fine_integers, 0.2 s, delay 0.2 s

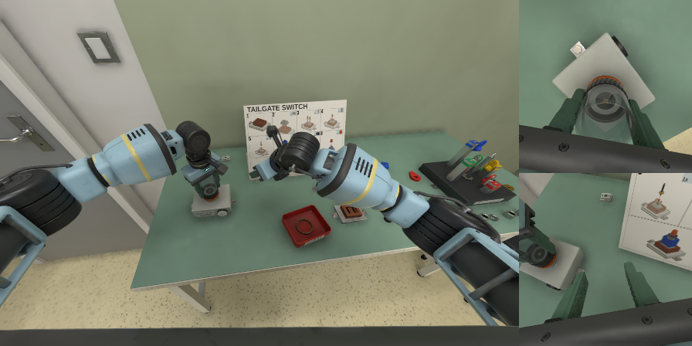R 588 -6 160, 51 42 -75, 64 -77 0, 50. L 570 171 91, -1 -1 -100, -71 71 0, 56. Base. Camera 170 -1 565, 71 0 -71, -1 -100 0
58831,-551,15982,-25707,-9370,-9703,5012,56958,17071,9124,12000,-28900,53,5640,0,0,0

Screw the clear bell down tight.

58830,-530,16001,-25707,-9372,-9704,5012,56958,17163,9107,-1792,-31223,-30,4664,-9,13,2
